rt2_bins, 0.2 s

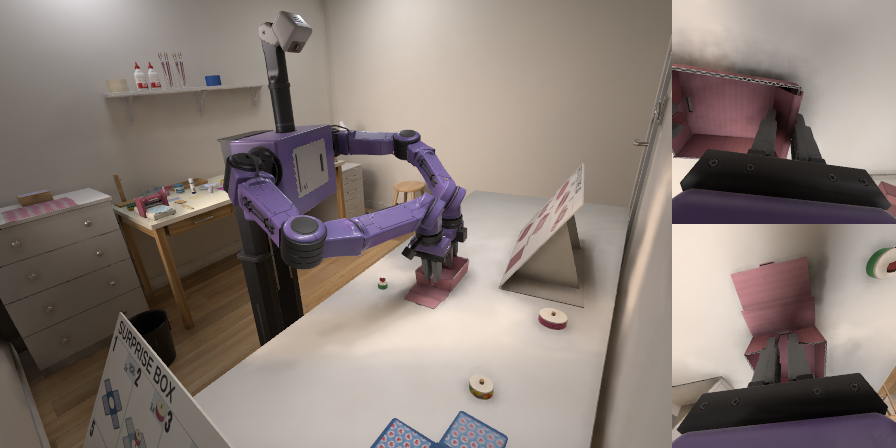R 517 -69 44, 5 17 -98, -97 24 0, 15. L 546 58 31, 2 8 -100, 24 97 9, 24. Camera 666 -903 552, -43 82 -37, 90 43 -9

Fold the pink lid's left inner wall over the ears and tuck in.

0 128 128 128 128 128 128 204 128 130 128 132 128 128 217
